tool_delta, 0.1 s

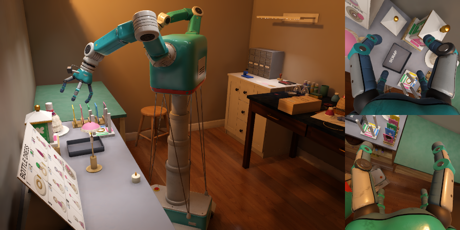R -185 200 1941, -61 73 -31, -6 34 94, 126, tips 0 -73 123, 72 0 123, 0 72 123, -72 0 123. L -433 357 1223, -45 88 -16, -86 -47 -17, 99, tips 0 56 123, 56 0 123, 0 -56 123, -56 0 123. Base. Camera 664, 0 34 94, 100 -1 0

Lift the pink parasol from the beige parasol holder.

R500500500 L540477501518511471501t500500500i501500500m500499500r499500500
